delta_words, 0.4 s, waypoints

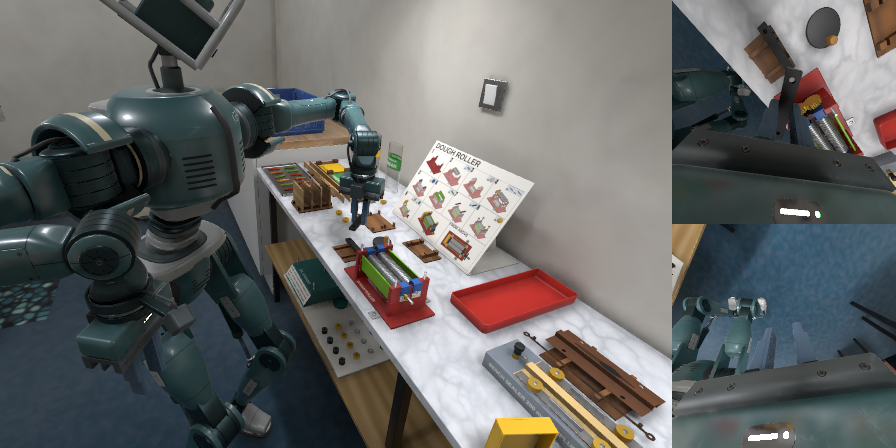R -237 423 332, 1 100 1, -16 1 -99, 25. L 83 451 868, 0 100 0, 91 0 -41, 17. Base. Camera 597, 2 48 88, 100 -4 0

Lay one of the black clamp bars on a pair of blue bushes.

R right 0 L right 22 down 1 near 25 cw 27 close 17 B500500500
